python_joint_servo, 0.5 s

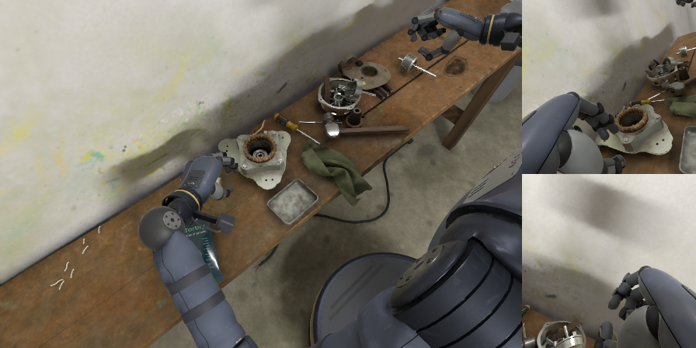R joints 53 104 -84 138 -42 -18 142, 428 -301 230, 48 41 -78, 85 2 53, 8, tips 18 31 106, 18 63 107, 6 43 74, -10 40 66, -21 39 59. L joints 8 37 0 104 90 -69 -38, 488 214 136, 6 -50 -86, -61 67 -43, 27, tips 15 -26 125, 24 -67 126, 6 -67 126, -10 -41 66, -21 -39 60. Torso joints 625. Base. Camera 137 405 783, 41 -33 -85, -66 -75 -3
right.servo_j([0.929, 1.819, -1.466, 2.401, -0.731, -0.313, 2.472])
right.gripper.move(0.008)
right.move_thumb(0.018, 0.031, 0.106)
right.move_index(0.018, 0.063, 0.107)
right.move_middle(0.006, 0.043, 0.074)
right.move_ring(-0.010, 0.040, 0.066)
right.move_little(-0.021, 0.039, 0.059)
left.servo_j([0.147, 0.648, -0.006, 1.816, 1.579, -1.196, -0.660])
left.gripper.move(0.027)
left.move_thumb(0.015, -0.026, 0.125)
left.move_index(0.024, -0.067, 0.126)
left.move_middle(0.006, -0.067, 0.126)
left.move_ring(-0.010, -0.041, 0.066)
left.move_little(-0.021, -0.039, 0.060)
torso.move(0.625)
base.move(0.000, 0.000, 0.000)

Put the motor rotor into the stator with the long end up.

right.servo_j([0.857, 1.822, -1.504, 2.439, -0.517, -0.642, 2.449])
right.gripper.move(0.011)
right.move_thumb(0.018, 0.028, 0.107)
right.move_index(0.018, 0.065, 0.108)
right.move_middle(0.006, 0.043, 0.075)
right.move_little(-0.021, 0.039, 0.060)
left.servo_j([0.055, 0.665, 0.126, 1.727, 1.708, -1.207, -0.750])
left.gripper.move(0.026)
left.move_little(-0.021, -0.039, 0.059)
